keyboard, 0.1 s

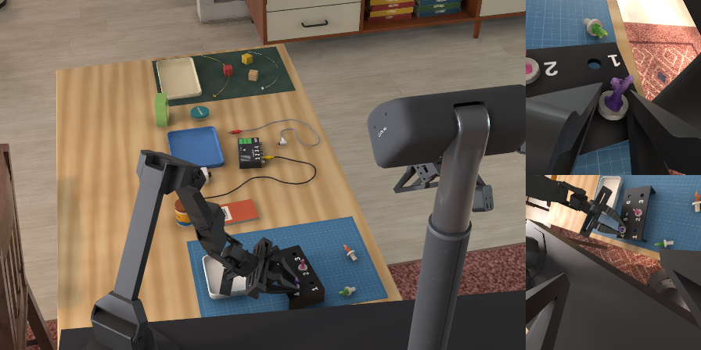R 268 978 1166, -69 72 12, 60 47 65, 66. L 49 1266 1181, 82 57 -8, -11 1 -99, 19. Camera 2050, -1 63 78, 100 1 0

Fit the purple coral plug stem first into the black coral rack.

L> a1 f1 s1 z13
